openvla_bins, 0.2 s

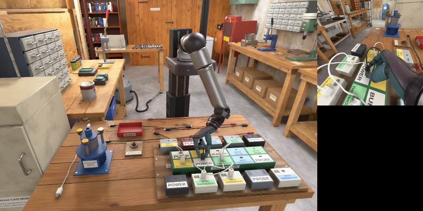R 201 224 855, 0 97 -23, -100 -2 -8, 5, tips 15 33 124, 15 61 126, 7 45 63, -10 43 56, -22 41 51. Base. Camera 670, -1 -89 -45

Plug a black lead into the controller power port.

128 128 129 128 128 128 0 128 128 128 128 128 128 128 128 128 128 128 128 128 128 128 128 128 128
